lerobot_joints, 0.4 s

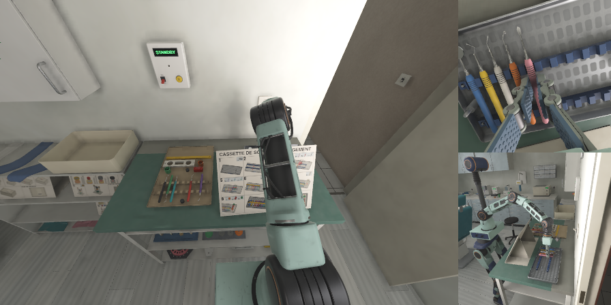R joints -4 61 -31 64 31 62 -27, 655 -131 44, 0 -1 -100, 0 -100 1, 10. Torso joints 421. Base. Camera 2 132 682, 72 -3 -69, -4 -100 0
{"j1.pos": -4.1, "j2.pos": 61.3, "j3.pos": -31.0, "j4.pos": 64.5, "j5.pos": 30.6, "j6.pos": 61.6, "j7.pos": -27.4, "grip.pos": 7, "t1.pos": 420.6, "forward.pos": 0.0, "left.pos": 0.0, "turn_left.pos": 0.0}

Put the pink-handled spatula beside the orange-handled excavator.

{"j1.pos": -4.0, "j2.pos": 61.7, "j3.pos": -30.8, "j4.pos": 64.5, "j5.pos": 30.7, "j6.pos": 61.0, "j7.pos": -27.5, "grip.pos": 18, "t1.pos": 420.7, "forward.pos": 0.0, "left.pos": 0.1, "turn_left.pos": 0.0}
